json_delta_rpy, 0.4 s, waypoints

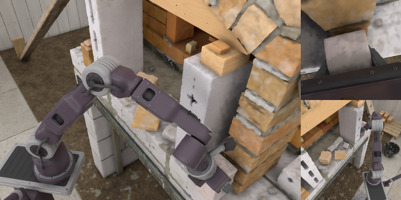R 615 -13 70, 38 37 -85, 71 -71 0, 69. Camera 495 -465 742, -12 74 -66, 99 16 1

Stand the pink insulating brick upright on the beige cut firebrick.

{"arm": {"position": {"x": -63.6, "y": -22.8, "z": 45.8}, "rotation": {"roll": -0.5, "pitch": 0.2, "yaw": 1.0}, "grip": 0.54}}
